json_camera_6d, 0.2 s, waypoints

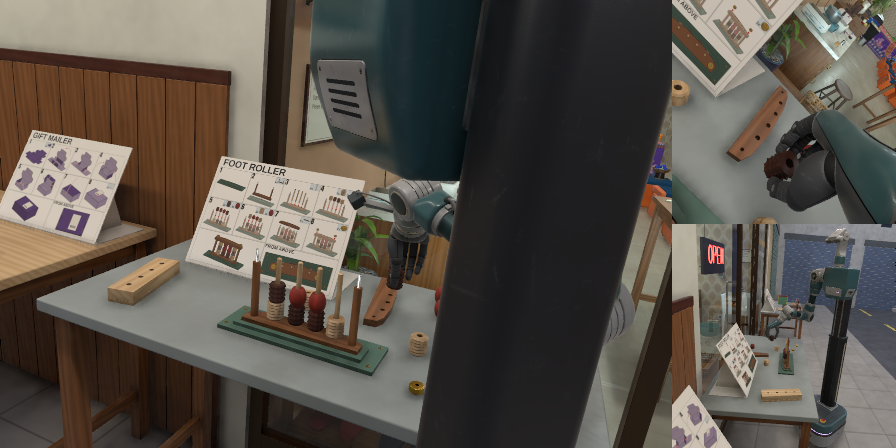R 118 105 1010, -9 95 30, 15 -28 95, 28, tips 15 25 124, 21 68 125, 4 68 125, -13 63 122, -28 64 109. Base. Camera 504, 9 -96 -28
{"arm": {"position": [0.118, 0.105, 1.010], "rotation": [-0.984, -0.134, 0.121, 0.155, -0.281, 0.947], "gripper": 0.028, "thumb": [0.015, 0.025, 0.124], "index": [0.021, 0.068, 0.125], "middle": [0.004, 0.068, 0.125], "ring": [-0.013, 0.063, 0.122], "little": [-0.028, 0.064, 0.109]}, "base": [0.000, 0.000, 0.000]}

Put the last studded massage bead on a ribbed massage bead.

{"arm": {"position": [0.071, 0.078, 0.969], "rotation": [-0.984, -0.134, 0.120, 0.153, -0.276, 0.949], "gripper": 0.013, "thumb": [0.016, 0.037, 0.121], "index": [0.020, 0.060, 0.123], "middle": [0.004, 0.065, 0.124], "ring": [-0.013, 0.062, 0.122], "little": [-0.028, 0.064, 0.109]}, "base": [0.000, 0.000, 0.000]}
